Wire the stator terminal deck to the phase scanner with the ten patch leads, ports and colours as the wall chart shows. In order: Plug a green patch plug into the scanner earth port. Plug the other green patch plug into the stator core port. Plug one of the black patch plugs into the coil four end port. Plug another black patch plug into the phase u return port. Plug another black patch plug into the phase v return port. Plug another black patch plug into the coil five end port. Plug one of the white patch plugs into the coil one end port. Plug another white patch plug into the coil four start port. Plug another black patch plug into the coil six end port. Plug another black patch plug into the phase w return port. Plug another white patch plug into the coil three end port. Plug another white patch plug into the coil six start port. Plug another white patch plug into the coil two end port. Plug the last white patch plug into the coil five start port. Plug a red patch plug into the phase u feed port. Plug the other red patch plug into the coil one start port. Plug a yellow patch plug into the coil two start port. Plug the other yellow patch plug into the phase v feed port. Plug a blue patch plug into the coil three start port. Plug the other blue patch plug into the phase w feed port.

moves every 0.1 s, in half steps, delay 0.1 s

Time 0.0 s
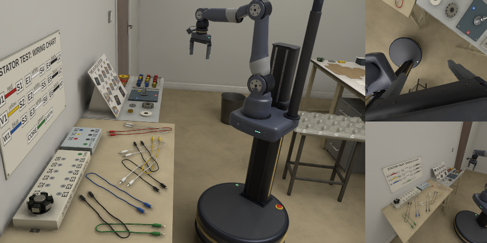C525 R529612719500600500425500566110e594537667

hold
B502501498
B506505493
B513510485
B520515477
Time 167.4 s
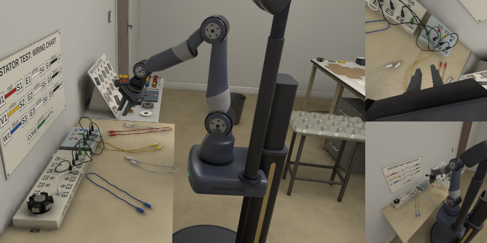C525 R439649582459591511432462562025e532547557

R551508437550454489500
R547522443550452489500
R541534448550450489500
R535544454548448489500
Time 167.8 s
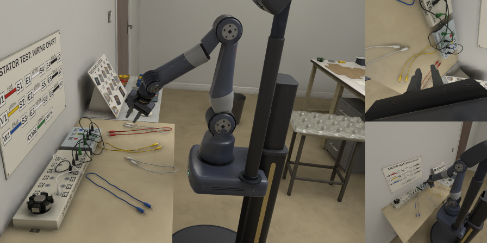C525 R453650566459584535412453511025e541546553

R530552460546448489500
R526560464544448488500
R522566466542446486500
R520572468536448482500
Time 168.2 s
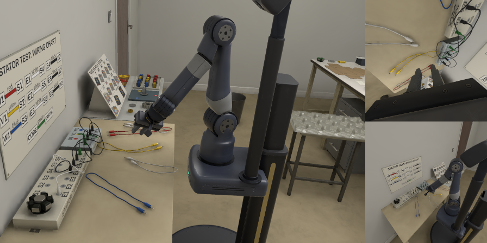C525 R459659558451574546413464466025e531547548

R522580468532452480500
R520576474524464480500
R516564482516478482500
R512546490508488486500
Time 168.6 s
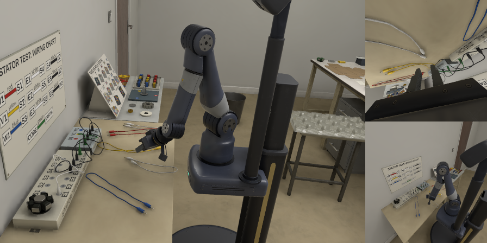C525 R465678550443569545432492427025e512555533

R508530494504492492500
R504518496502496496500
R502508498
hold
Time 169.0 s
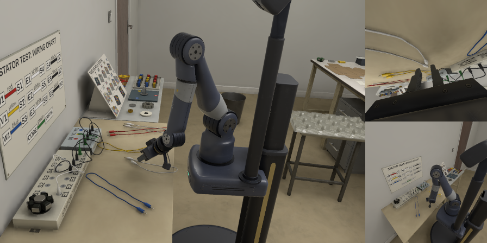C525 R467686548445570545437500423025e505560526

R502500502
hold
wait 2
R492504508
R484510516
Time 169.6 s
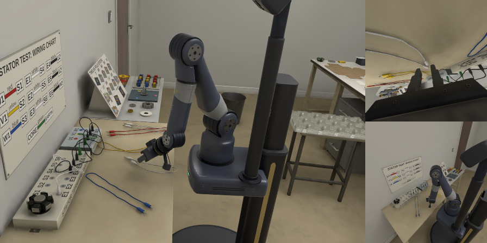C525 R467686548445570545437500423025e504561526

R474518526
R468524532500498500500
R468530532
R470532526
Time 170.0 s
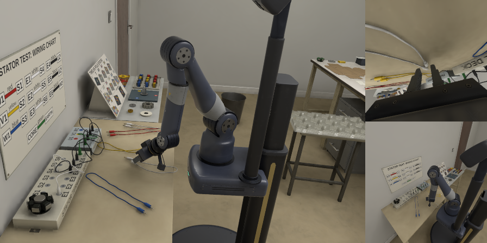C525 R460691554445571545437500422025e497564528

R482528516
R494522508
R500512502
hold
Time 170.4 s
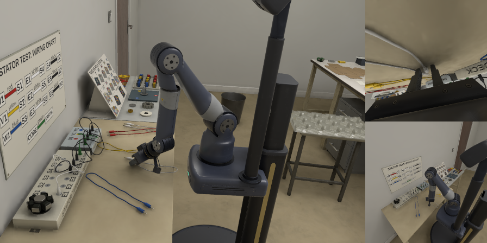C525 R457696556445570545437500422025e488570530

R502506502500498498475
hold
R502506502498500498500
hold
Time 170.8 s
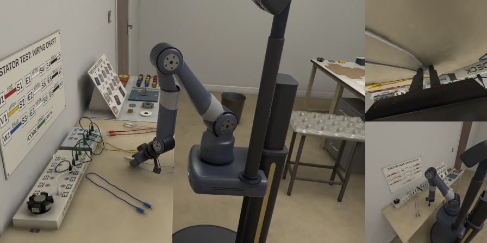C525 R457696556444570544438500422013e488571530

hold
hold
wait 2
R496490498
R492472494498502500500
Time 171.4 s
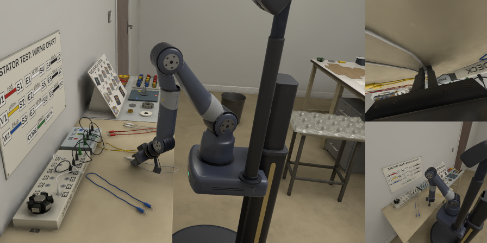C525 R457696556445570544438500422009e488571530

R482448482492504512500
R474434468482506522500
R470434458468516530500
R467440454454528533500
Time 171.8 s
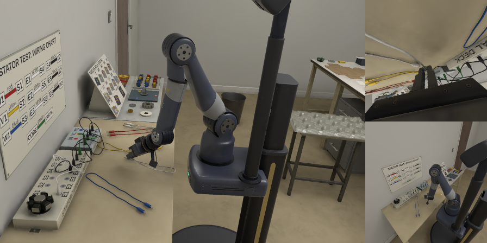C525 R452684551439568540435485426009e498562533

R467450454448534531500
R469456454446536527500
R471464454446536525500
R469466452444538523500
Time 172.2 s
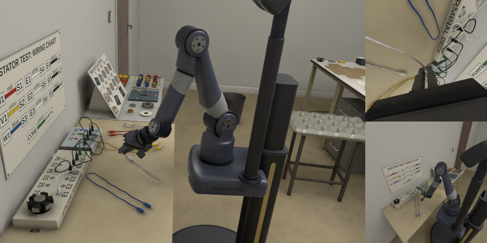C525 R445674540432567530427445459009e509555536

R469468452444536519500
R467468450442536519500
R465470452440536517500
R465472452442534515500
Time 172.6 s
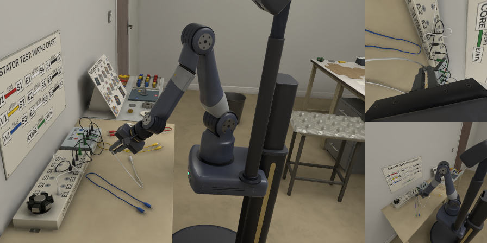C525 R438668530430568521431428502009e514553537

R461474452440536513500
R459478452440538511500
R454482455442538509500
R450486459442538507500
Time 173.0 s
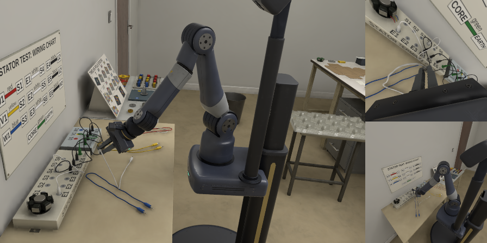C525 R428662518427568510449437558009e514553537

R446494465442538505500
R442504473442540503500
R438514481444542499500
R436524485446542497500
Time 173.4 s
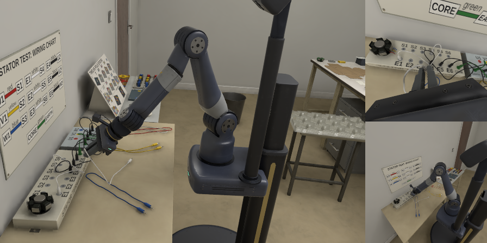C525 R418661511427568503471465589009e508556535

R434540489454536497500
R436552491468528498500
R458552496484516498500
R480546500
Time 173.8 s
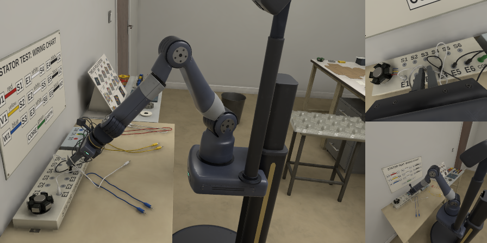C525 R403670508429570500497498600009e495564531

R494532502
R498520502
R500508502
R502504502
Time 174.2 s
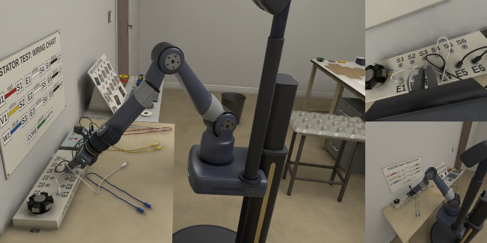C525 R400678508429571500499500600009e489570529

hold
hold
hold
hold
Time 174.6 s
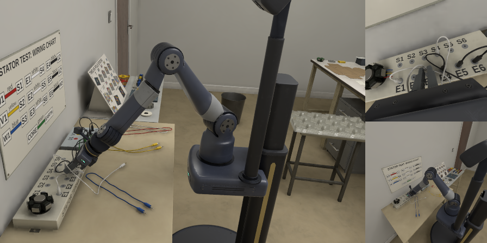C525 R400679508429571500499500600009e488570529

hold
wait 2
R504498500
R506500500
R506504500
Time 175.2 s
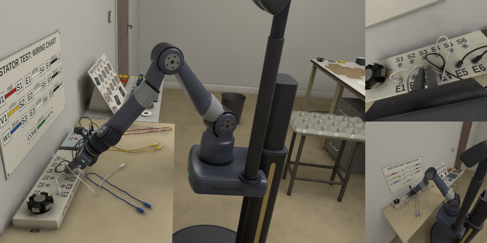C525 R400679508429571500499500600009e489570529

R504510500
R502512502
R500510502
hold
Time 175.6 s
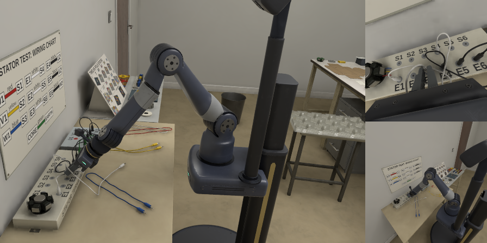C525 R401681507429571500499499600009e488571528

hold
hold
R502508502
R502518502
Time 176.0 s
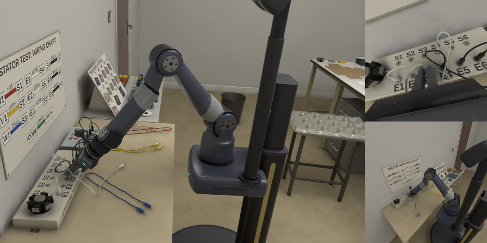C525 R401681507429571500499500600009e487571528

R502522502
R502522502
R502520502
hold
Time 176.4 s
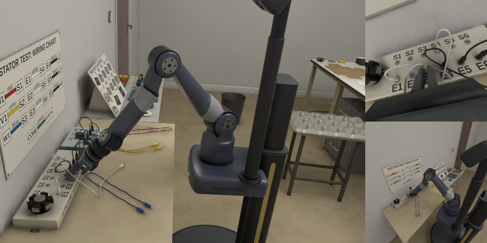C525 R400684507428570500499500600010e486573527

hold
hold
R502512504
R502516504
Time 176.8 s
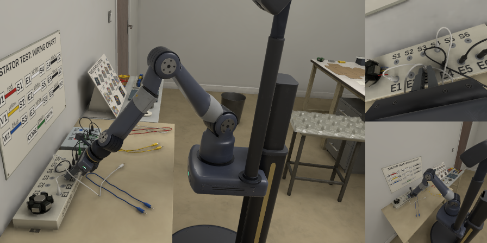C525 R400685507428570500499500600010e485574527

hold
hold
R502506502
R502496502
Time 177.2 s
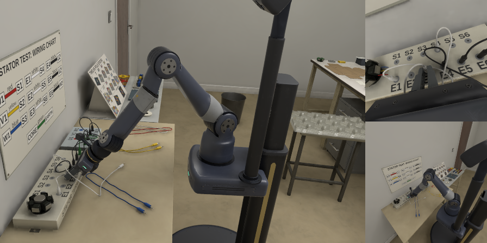C525 R400685507428569500499500600010e485574527

R502494502
hold
hold
R502494502500500500516
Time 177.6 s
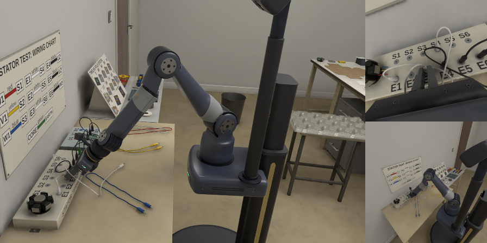C525 R400685507429571500499500600010e486573528

hold
hold
hold
R504498502
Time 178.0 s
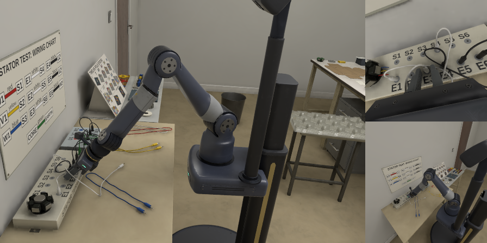C525 R400684507430571500499500600026e486573528

R514488502
R524474502
R540454502
R550438503502500502500
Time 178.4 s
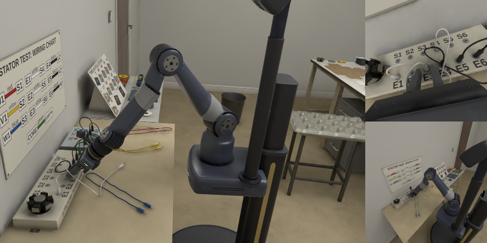C525 R403681507429571500499499600026e489570528

R550422505516494506500
R542416510534490506500
R536428524552488501500
R534452538564490493500
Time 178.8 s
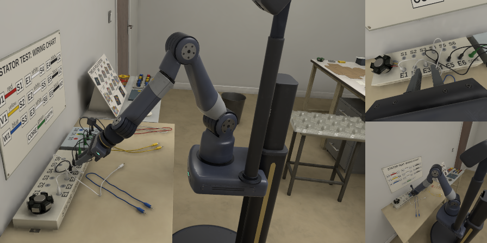C525 R413665508427568505495487599026e503560531

R535478550568492481500
R537496556564494469500
R537504558560496459500
R537510556555498451500
